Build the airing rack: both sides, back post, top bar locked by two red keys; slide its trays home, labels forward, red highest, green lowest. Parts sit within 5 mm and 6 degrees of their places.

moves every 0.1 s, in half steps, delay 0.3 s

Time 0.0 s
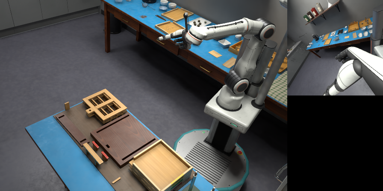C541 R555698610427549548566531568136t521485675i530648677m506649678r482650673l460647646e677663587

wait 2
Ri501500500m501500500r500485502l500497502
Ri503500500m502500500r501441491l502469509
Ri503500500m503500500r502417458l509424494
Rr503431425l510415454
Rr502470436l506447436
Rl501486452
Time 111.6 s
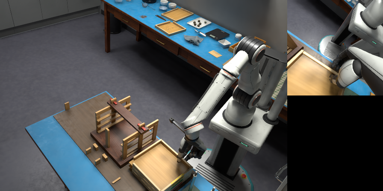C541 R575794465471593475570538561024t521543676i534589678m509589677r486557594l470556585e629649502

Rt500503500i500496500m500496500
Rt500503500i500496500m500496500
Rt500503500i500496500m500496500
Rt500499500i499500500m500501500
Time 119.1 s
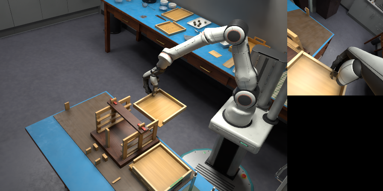C541 R536782582517595473433531567007t522552676i533580677m510580677r486558583l471554577e624649543

R493496490501502498500
R494498491
R493498490
R492498491
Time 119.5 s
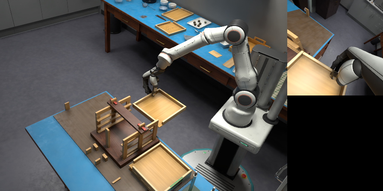C541 R535782581516595474433530568007t522552676i533580677m510580677r486558583l471554577e624649543

R492498491
R493498492
R493496492
R491496496499502502500
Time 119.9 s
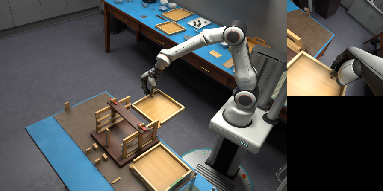C541 R533782579517595474434530568007t522552676i533580677m510580677r486558583l471554577e623649543

R491496496
R495498494498502499500
R496498492498502499500
R496498489498504499500
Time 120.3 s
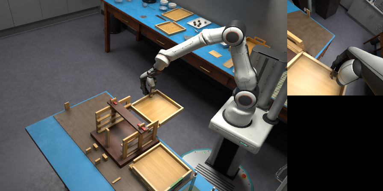C541 R531782578516595474434530569007t522552676i533580677m510580677r486558583l471554577e622650542

R497498490
hold
hold
hold
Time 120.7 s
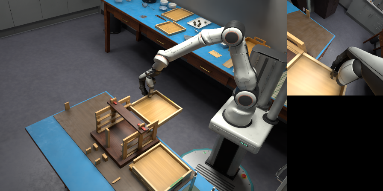C541 R529782576516595474436530570007t522552676i533580677m510580677r486558583l471554577e621650542

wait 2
R492498487
R482498474500502500500
R472500461500504500500
R464500455
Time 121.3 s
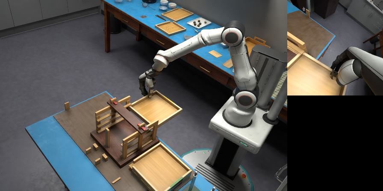C541 R529782576516595474436530570007t522552676i533580677m510580677r486558583l471554577e621650542

R456500455497502500500
R458500456
R464498465
R474498475
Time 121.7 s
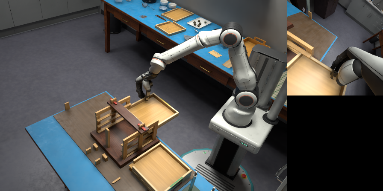C541 R522783568515595474437530572007t522552676i533580677m510580677r486558583l471554577e616652539

R488498486
hold
hold
hold
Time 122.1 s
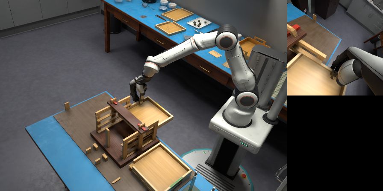C541 R515783561515595473437530572007t522552676i533580677m510580677r486558583l471554577e612654538

hold
hold
R498498499
R496498495
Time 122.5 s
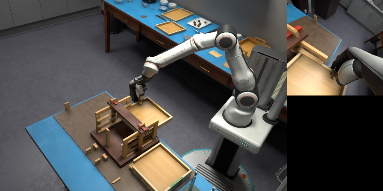C541 R515783561515595473437530572007t522552676i533580677m510580677r486558583l471554577e612654538

R495498494
R494496491
R494496491
R493498492
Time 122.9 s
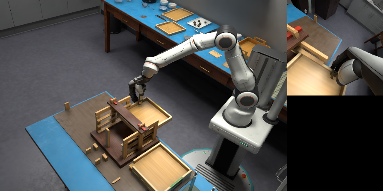C541 R514783560515595473437530572007t522552676i533580677m510580677r486558583l471554577e612654538

R493498492
R494498491
R494498491499500502500
R493500492
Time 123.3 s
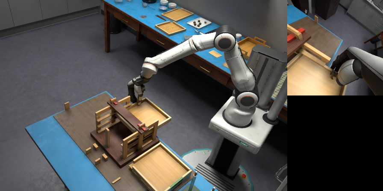C541 R512783559515595473437530572007t522552676i533580677m510580677r486558583l471554577e610655537

R493500492
R493498492
R496498492
hold
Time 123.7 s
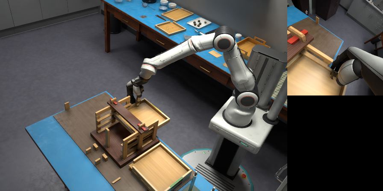C541 R510784557514595473437530572007t522552676i533580677m510580677r486558583l471554577e609656537

R501498498
hold
hold
R503498500500500500500t502519494i498491497m499491496l499500500
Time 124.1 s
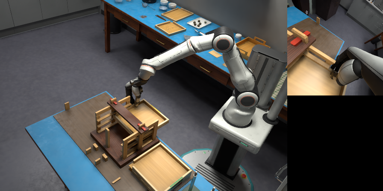C541 R509784556514595473437530572007t522552676i533580677m510580677r486558583l471554577e609656536

Rt500502500i500499500m500499500l500500501
Rt500499500i500501500m500501500l501500500
Rt500499500i500501500m500502500l501500500
Rt500499499i500502499m500502499
Rt500498500i500503500m500503500
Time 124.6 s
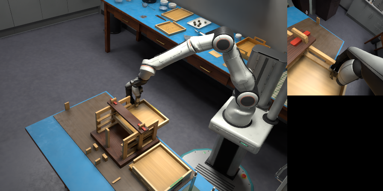C541 R509784556514595473437529572010t522550676i533581678m510581677r486558583l470554577e609656536

Rt500495500i500506500m500506500r500499503l501500502
Ri501505501m500505501r500499506
Rm499504501l500501505
Ri501502501r500500506l500501504
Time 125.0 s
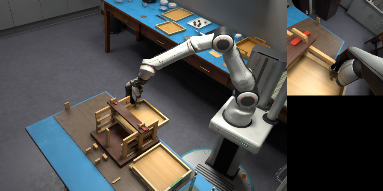C541 R509784556514595473437530572016t522547676i532585677m510585677r486558584l470554577e609656536

R503490500t500499500i500501500r499501504l500501504
R506474502r500500503
R517458508497506498500r500500502l500501502
R537452518489518494500
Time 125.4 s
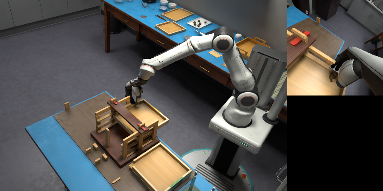C541 R509783556514595473437530572023t522544676i534589678m509589678r486557591l470554583e609656536

R555454524483528492500
R568464523480534490500
R576480519478536489500
R581496515477536488500
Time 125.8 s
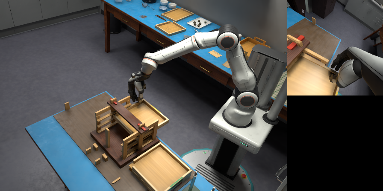C541 R516774559513593465447537577024t522544676i533589678m509589678r486557593l470555585e616652537

R582510511475536486500
R578526506475538486500
R570540500477538488500
R562554494477536488500
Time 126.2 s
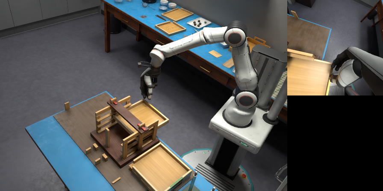C541 R532772562508584446472554580024t522544676i533589678m509589678r486557593l470555585e624648540

R544560488480532490500
R519560482486524492500
R497546478492514494500
R481522476
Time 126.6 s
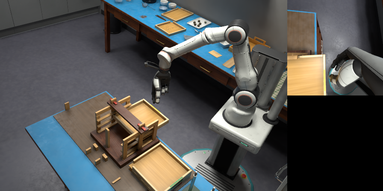C541 R544783560497573432498568573024t522544676i533589678m509589678r486557593l470555585e624649544

R475502476
R474496475t500500501
R475498476
R475498476
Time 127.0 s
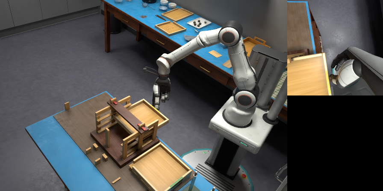C541 R541789555495570429505571570024t522544676i533589678m509589678r486557593l470555585e618652545

R475498476
R476500475t500499500
R480498480
R490498490
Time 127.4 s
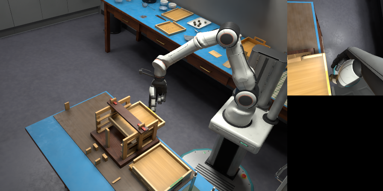C541 R535789550495571429505571570023t521544677i533589678m509589678r486557593l470555585e615653543

hold
hold
hold
R500498497
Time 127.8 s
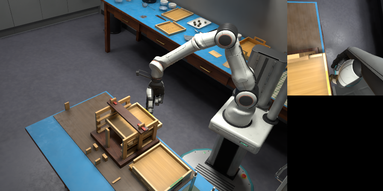C541 R532789547495571429505571570024t521544677i533589678m509589678r486557593l470555585e614654542

R496498495
R493498492
R493500490
R493500490
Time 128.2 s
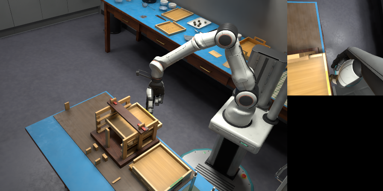C541 R532789547495571429505571570024t521544677i533589678m509589678r486557593l470555585e614654542

R493498492
R493498492t501500500
R492498491
R493498490
